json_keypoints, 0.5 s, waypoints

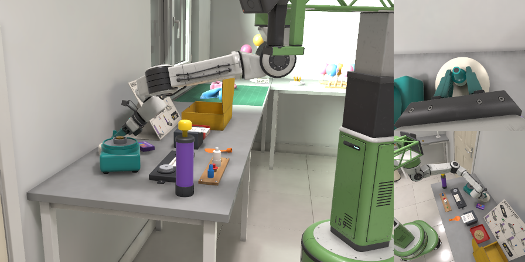R 783 -493 62, 72 -27 -64, -35 -94 0, 32. Base. Camera 989 1174 537, -31 -92 -26, -95 32 1
{"arm": {"points": [697.1, -460.8, 138.7, 792.3, -468.3, 61.6, 774.3, -517.3, 61.7]}, "base": [0.0, 0.0, 0.000]}

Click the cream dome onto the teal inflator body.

{"arm": {"points": [697.0, -458.7, 197.0, 787.0, -481.0, 120.1, 780.1, -499.8, 120.1]}, "base": [0.2, -0.2, 0.000]}
